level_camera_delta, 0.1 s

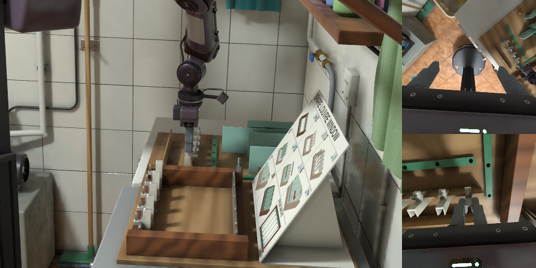R -10 587 1640, 0 100 0, -4 0 -100, 13. L -143 190 2022, 0 100 0, 68 0 -74, 110. Base. Camera 669, 1 32 95, 100 -4 0

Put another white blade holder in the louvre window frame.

R499490500500500500487 L500500500 B500500500
